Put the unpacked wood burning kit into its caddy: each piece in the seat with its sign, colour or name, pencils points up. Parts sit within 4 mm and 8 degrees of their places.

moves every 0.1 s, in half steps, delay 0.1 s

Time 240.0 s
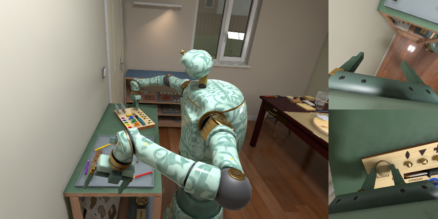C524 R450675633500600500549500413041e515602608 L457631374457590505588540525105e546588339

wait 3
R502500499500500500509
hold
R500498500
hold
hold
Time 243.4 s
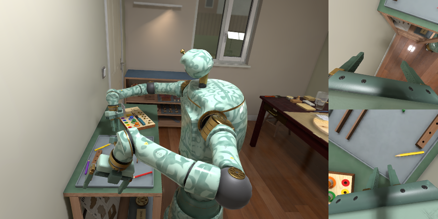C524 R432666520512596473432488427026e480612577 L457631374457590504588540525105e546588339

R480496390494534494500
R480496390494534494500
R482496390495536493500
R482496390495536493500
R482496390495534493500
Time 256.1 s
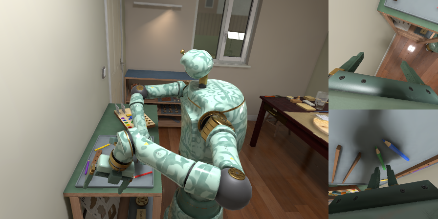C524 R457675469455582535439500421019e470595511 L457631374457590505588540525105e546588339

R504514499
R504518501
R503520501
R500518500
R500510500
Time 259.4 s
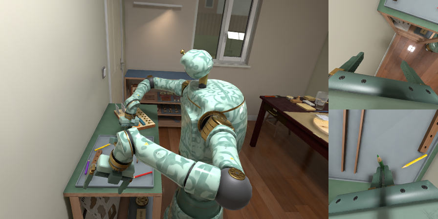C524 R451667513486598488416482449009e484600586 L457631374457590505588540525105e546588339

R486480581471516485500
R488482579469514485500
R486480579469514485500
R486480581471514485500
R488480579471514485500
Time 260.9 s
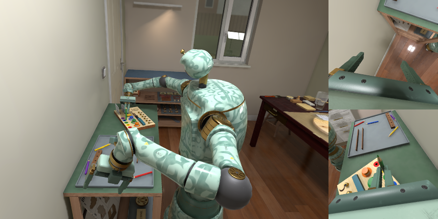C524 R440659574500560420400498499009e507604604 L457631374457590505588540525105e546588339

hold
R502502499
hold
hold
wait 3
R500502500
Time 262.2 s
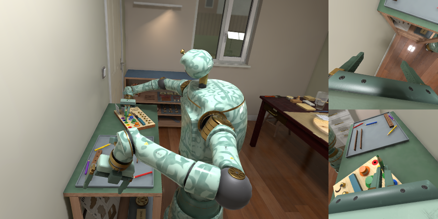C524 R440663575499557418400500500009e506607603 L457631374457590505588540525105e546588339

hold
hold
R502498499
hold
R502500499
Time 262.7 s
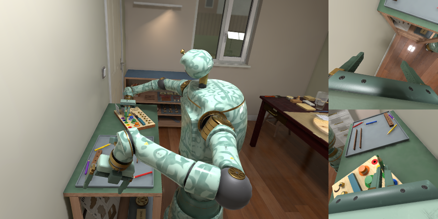C524 R440664575499557418400500500009e505607603 L457631374457590505588540525105e546588339

R500506500
R500510500
R500512500
R502514499500500500510
R502508499500500500508
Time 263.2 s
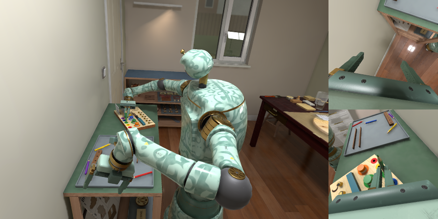C524 R440666575499557418400500500009e505608602 L457631374457590505588540525105e546588339

hold
hold
hold
hold
hold
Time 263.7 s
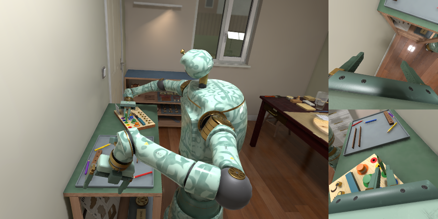C524 R440667575499557418400500500017e504609602 L457631374457590505588540525105e546588339

R501494510
R500484519501500502500
R500470530506496504500
R501454534512492509503
R501434527516486516500
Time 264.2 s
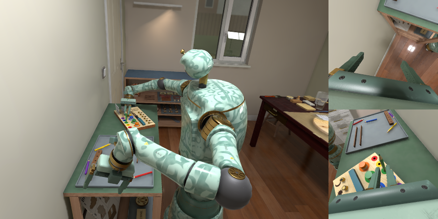C524 R440663580500560420400497498017e504607602 L457631374457590504588540525105e546588339

R501422515520482521500
R505432483523482524500
R510452450523482524500
R511480428523480522500
R511504418523480522500
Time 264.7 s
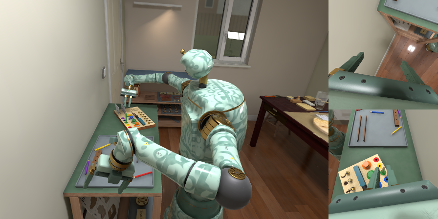C524 R441647575498575434404480480020e513598608 L457631374457590505588540525105e546588339

R512516413523482522500
R512520413523482522500
R512520413521482522500
R512520413521480522500
R512520413523480522500e473498488
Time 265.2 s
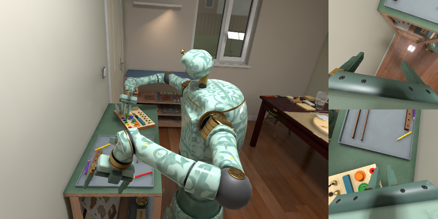C524 R444652552492587451415468457020e514598608 L457631374457590504588540525105e546588339

R510520414523482522500
R510518414521482522500
R510518416521482522500
R510518416523482524500
R510518414523482524500
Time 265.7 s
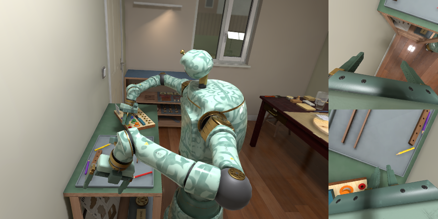C524 R446658528480593468432464436020e503598603 L457631374457590504588540525105e546588339

R510516414523482522500
R510518414523480522500e426500429
R508518414523480524500e424494417
R508516414523482524500
R508516414523482522500
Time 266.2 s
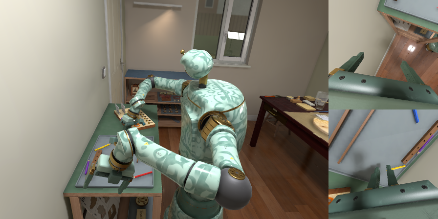C524 R449663501462592486455469416020e479599579 L457632374458590504588540525105e546588339

R509514412523482522500
R510514414523482522500e449476374
R509516412523480524500e459458355
R509516412523480524500e474446348
R510516414523482522500e492456346
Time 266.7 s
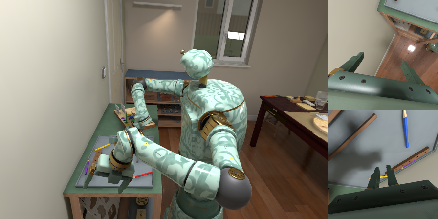C524 R450668479447585496475480405020e468594551 L457631374457590504588540525105e546588339

R510514416523482522500e507480358
R512514419520482521500e520492370
R509516431517484517500e526492389
R507516447514488514500e526498417
R506516468510492509500
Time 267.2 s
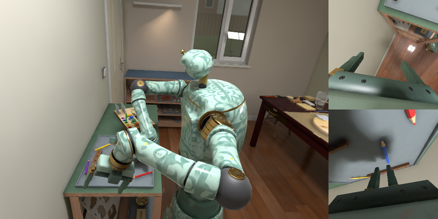C524 R452673457431572503493497400020e472588509 L457632374457590504588540525105e546588339

R504514486506496504500
hold
R500500500500498500500
R500498500
hold
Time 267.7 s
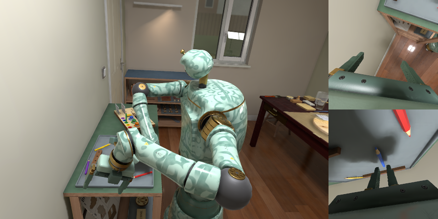C524 R453675455429571503496500400020e473590505 L457631374457590505588540525105e546588339

hold
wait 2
R503506501
R503514501500502500500
R500520500
R500522500
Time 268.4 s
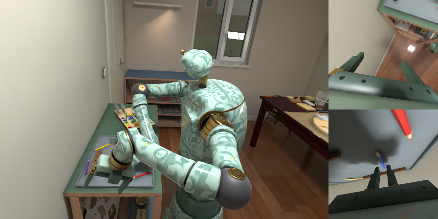C524 R453677455430571503495500400020e473591505 L457631374457590505588540525105e546588339

R501516502
R501508502
R502504499
R502502499
hold
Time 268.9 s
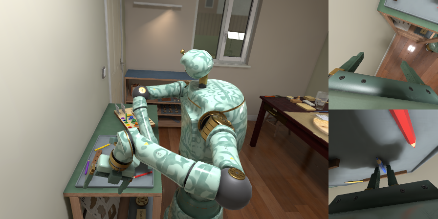C524 R453680455430571504495500400020e473594504 L457631374457590505588540525105e546588339

R500498500500500500488
hold
R501500502
hold
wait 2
R500488500
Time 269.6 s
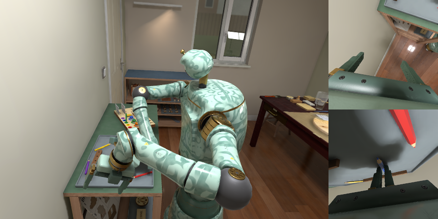C524 R453680455430571504495500400009e473594504 L457631374457590505588540525105e546588339

R499478504503498497500
R495468523507494489500
R491464546510490481500
R484470569513486476500
R481480583515484471500
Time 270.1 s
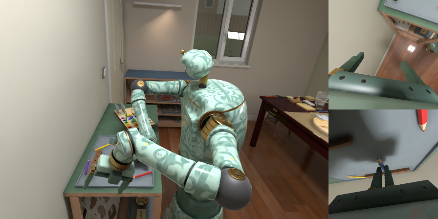C524 R451673462437577504501506400009e471588512 L457631374457590505588540525105e546588339

R479486590516482469500
R478488593517482471500
R478490595517484471500
R478490595517484471500
R478490595517482471500
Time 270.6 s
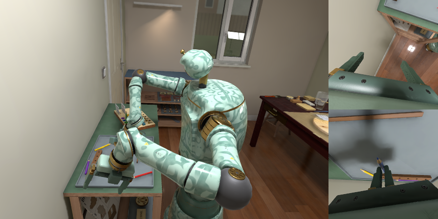C524 R445670487460591508521518404009e468579540 L457631374457590505588540525105e546588339

R478490595517482471500
R478488595517484471500
R478486595517484471500e515496554
R478486595517482471500e514506552
R478488595517482471500e513508542
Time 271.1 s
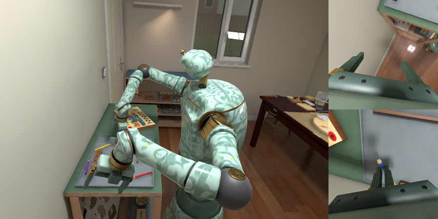C524 R439666516488597519545522413009e473576561 L457632374457590505588540525105e546588339

R478486595519482470500e508512529
R479486597519482470500e505512520
R478486595517482471500e505516520
R476484595517482471500e503518514
R479484597519482470500e496520501
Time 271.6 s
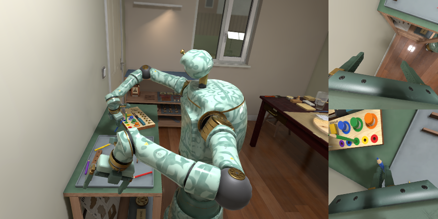C524 R433663540509594532563519425009e475579567 L457631374457590505588540525105e546588339

R478484595520480472500e495520498
R481484596518480472500e496522499
R486488598519482470500e497524497
R501492597520482472500e499520503
R515496590518482472500e504516511
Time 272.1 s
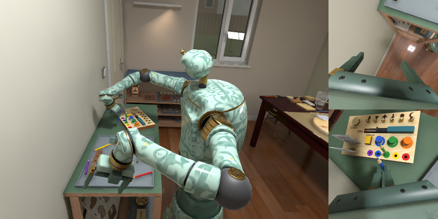C524 R429659566528583548579509439009e474585568 L457631374457590505588540525105e546588339

R524504574515484476500e505514513
R526512556512488481500
R518514532509492488500
R509512514506494494500
R504508505
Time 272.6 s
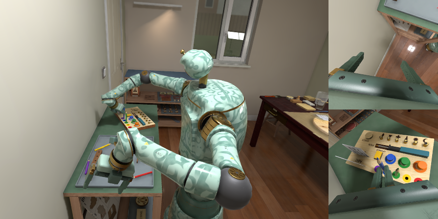C524 R435662582535572560586501449009e475588571 L457631374457590505588540525105e546588339

hold
R500500500500500500500
hold
hold
hold
hold
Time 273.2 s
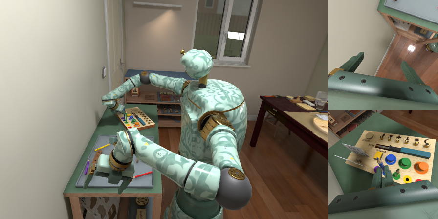C524 R435663582535571561586500450009e475589571 L457631374457590505588540525105e546588339

R501502497499500498500
R503506497
R503506497
R501504497
R500504500
R500506500
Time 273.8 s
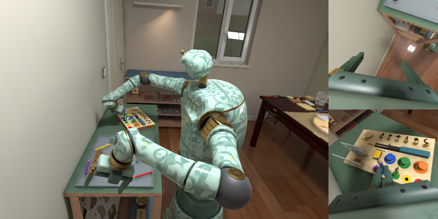C524 R435664582536571561586499450009e474590570 L457631374457590505588540525105e546588339

R502508499
R502506499
R502504499497500499500
hold
hold
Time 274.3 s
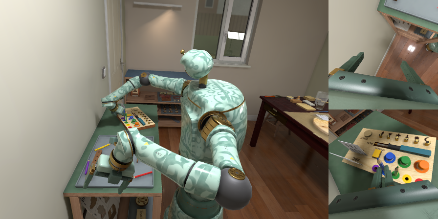C524 R435666581536571560586499450009e474591570 L457631374457590505588540525105e546588339

hold
hold
hold
R500506500
R500512500
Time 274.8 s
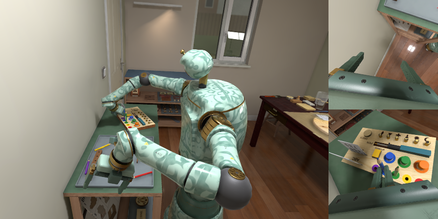C524 R435666581536571560586498450009e474591570 L457631374457590505588540525105e546588339

R500514500
R502512499501500502508
R502506499
R501502502500500500500
R501500502
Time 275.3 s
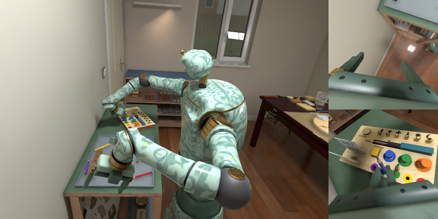C524 R435669581536571560586499449017e474593569 L457631374457590505588540525105e546588339

hold
hold
hold
R497490492
R493482486
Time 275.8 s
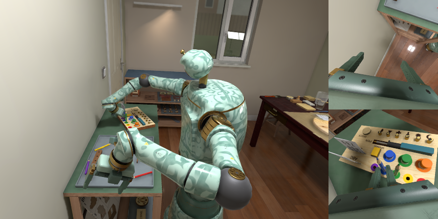C524 R435669581536571560586499449017e473593569 L457631374457590505588540525105e546588339

R487478475495500504500
R485480465488502508500
R487488456480504516500
R488500447473504520503
R490506442470504523500
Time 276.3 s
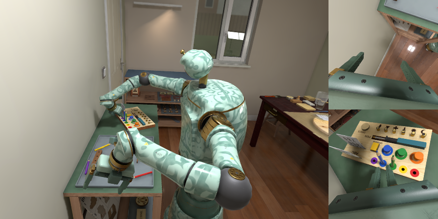C524 R431665573532578553586500448017e474590569 L457632374457590505588540525105e546588339

R491510439470504523500
R491510439469504521500
R489510440469504521500
R489512440470504523500
R489510440468504524500
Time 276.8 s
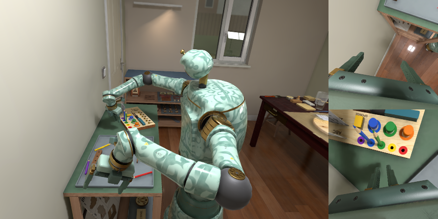C524 R428667557515595528583503445020e478592578 L457631374457590505588540525105e546588339

R491510439468504522500
R491508439469504521500
R489508440470504523500
R489508438468504524500
R491506438468504524500
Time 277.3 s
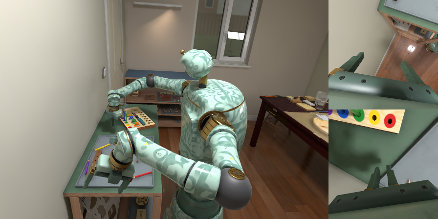C524 R425669540494600500580505440020e483598584 L457631374457590505588540525105e546588339

R491506439470504523500
R489504440469504521500
R489504440468504522500
R491504439468502524500
R491504439470502523500
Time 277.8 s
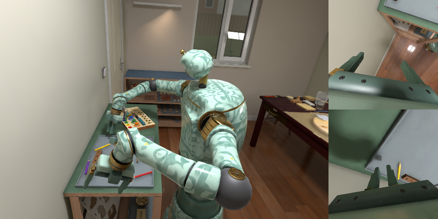C524 R422671524472592473576504435020e487607588 L457631374457590505588540525105e546588339

R490504442470504523500
R490504442468504524500
R491506444470504523500
R493506445472504523500
R497508455475502519500
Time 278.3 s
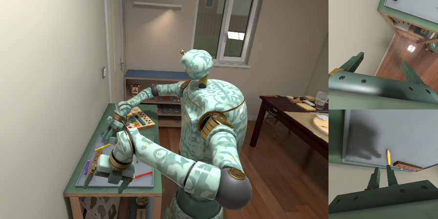C524 R418672508452573451573502432020e491617588 L457631374457590505588540525105e546588339

R497510467480502516500
R498510482487502511500
R499510492491500505500
hold
hold
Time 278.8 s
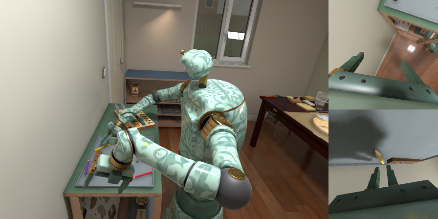C524 R417674500443558441572500430020e493627586 L457631374457590505588540525105e546588339

R502500499
hold
hold
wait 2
R501506502501502502500
R499514503
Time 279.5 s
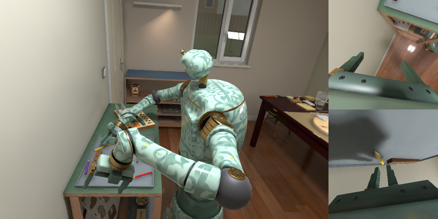C524 R417675500443557441572499430020e494627586 L457631374457590505588540525105e546588339

R501518502
R501518502
R500516500
R500512500
hold
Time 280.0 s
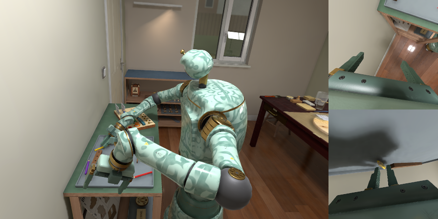C524 R417679500442557442571500430020e494630585 L457631374457590505588540525105e546588339

hold
R502498499500500500488
hold
hold
hold
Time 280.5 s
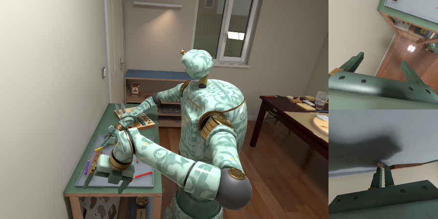C524 R417680500442557442571500430009e495630585 L457631374457590505588540525105e546588339

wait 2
R500490500
R501482502
R504474505505500496500
R505472509512498492500
R510472522520496484500
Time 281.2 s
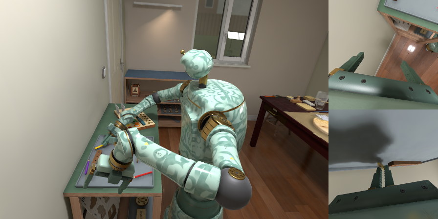C524 R418676501444560443571501430009e494628586 L457631374457590505588540525105e546588339

R515474535527496480500
R520476546528496477500
R523482553530496477500
R524486555530494477500e487446507
R522488556530496477500
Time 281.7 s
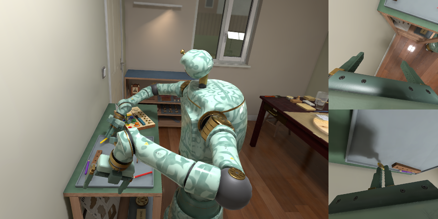C524 R423669513461583461575504434009e490611589 L457631374457590505588540525105e546588339

R523490558530496477500
R523490558532496476500
R524490557532496476500
R525488559531494479500
R523488560531496479500
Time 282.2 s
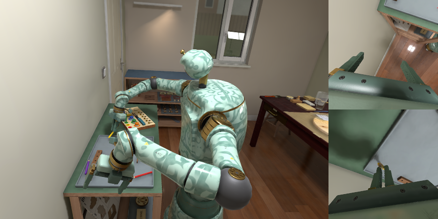C524 R429667527480596483578505438009e488603589 L457631374457590505588540525105e546588339

R523488560532496476500
R525486559532496476500
R523486560530496477500
R523486560530496477500
R523484560532496476500
